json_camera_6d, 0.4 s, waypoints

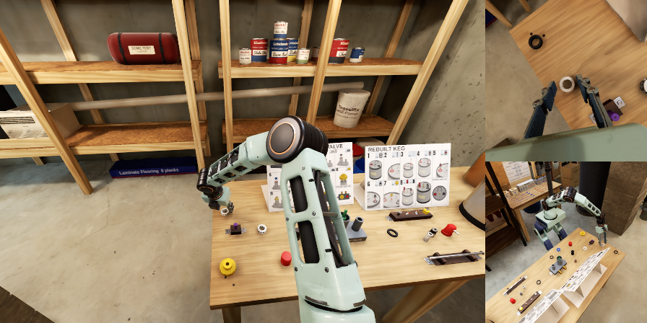R -83 209 871, 11 53 84, 97 14 -21, 50. Base. Camera 697, 0 -83 -56
{"arm": {"position": [-0.083, 0.209, 0.871], "rotation": [0.227, -0.839, 0.494, 0.968, 0.138, -0.211], "gripper": 0.050}, "base": [0.000, 0.000, 0.000]}

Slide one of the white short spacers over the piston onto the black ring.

{"arm": {"position": [-0.083, 0.217, 0.876], "rotation": [0.228, -0.840, 0.493, 0.968, 0.140, -0.211], "gripper": 0.050}, "base": [0.000, 0.000, 0.000]}
